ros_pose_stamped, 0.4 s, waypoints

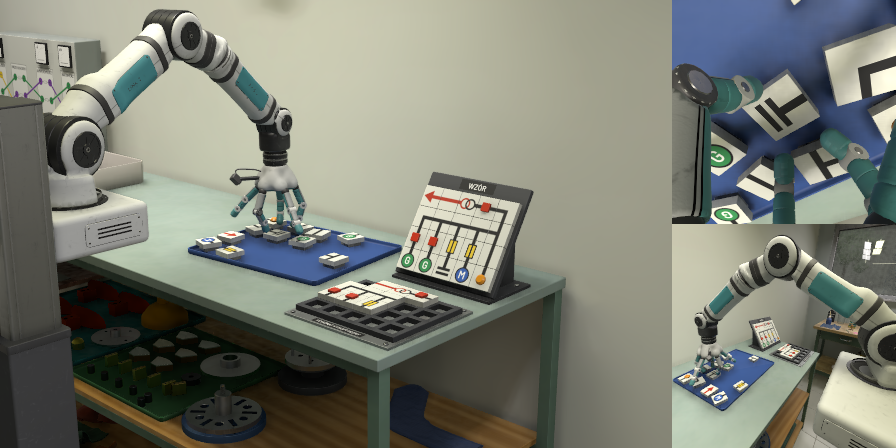R 692 123 909, 0 0 -100, 100 6 0, 61, tips 0 -38 147, 113 -36 129, 23 31 146, -23 31 146, -108 -35 134. Base. Camera -882 -1652 1574, 68 68 -27, 70 -71 -1
pose: {position: {x: 0.6923, y: 0.1233, z: 0.9091}, orientation: {x: 0.684, y: 0.730, z: 0.000, w: 0.003}}
gripper: {position: 0.0612}
thumb: {thumb_x: 0.0000, thumb_y: -0.0382, thumb_z: 0.1467}
index: {index_x: 0.1128, index_y: -0.0365, index_z: 0.1289}
middle: {middle_x: 0.0228, middle_y: 0.0315, middle_z: 0.1465}
ring: {ring_x: -0.0227, ring_y: 0.0313, ring_z: 0.1464}
little: {little_x: -0.1078, little_y: -0.0352, little_z: 0.1336}
base: {forward: 0.0000, left: 0.0000, turn_left: 0.000}

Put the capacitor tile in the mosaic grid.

pose: {position: {x: 0.6920, y: 0.1230, z: 0.8898}, orientation: {x: 0.681, y: 0.733, z: 0.000, w: -0.001}}
thumb: {thumb_x: 0.0000, thumb_y: -0.0384, thumb_z: 0.1465}
index: {index_x: 0.1121, index_y: -0.0369, index_z: 0.1288}
middle: {middle_x: 0.0228, middle_y: 0.0313, middle_z: 0.1465}
ring: {ring_x: -0.0231, ring_y: 0.0321, ring_z: 0.1464}
little: {little_x: -0.1119, little_y: -0.0364, little_z: 0.1296}
base: {forward: -0.0001, left: 0.0000, turn_left: 0.000}
